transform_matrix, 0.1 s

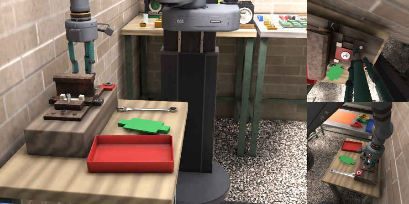R 437 -317 127, 0 0 -100, -50 -87 0, 39. Base. Camera 1583 81 521, -92 -14 -37, -14 99 -1
matrix: 0.867 -0.499 0.005 0.437 -0.499 -0.867 -0.002 -0.317 0.005 -0.001 -1.000 0.127; gripper: 0.039
base: 0.000 0.000 0.000

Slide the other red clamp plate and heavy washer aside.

matrix: 0.867 -0.498 0.003 0.449 -0.498 -0.867 0.000 -0.317 0.003 -0.001 -1.000 0.141; gripper: 0.062
